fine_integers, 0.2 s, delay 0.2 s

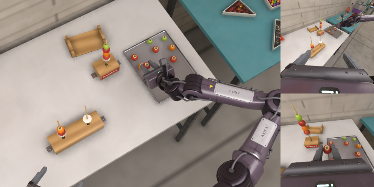R 570 -453 981, 78 -28 -56, -34 -94 0, 28. L 488 101 1174, 21 -81 -55, -95 -29 8, 110. Base. Camera 253 191 2405, 17 -35 -92, -78 -62 9
56980,-45307,98113,25972,-4521,13805,2845,48767,10111,117409,18965,-13383,9558,11000,0,0,0

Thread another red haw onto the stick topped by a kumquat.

56900,-35546,102412,27569,-571,14592,2689,48781,10092,117410,18966,-13384,9566,11000,20,-1,0
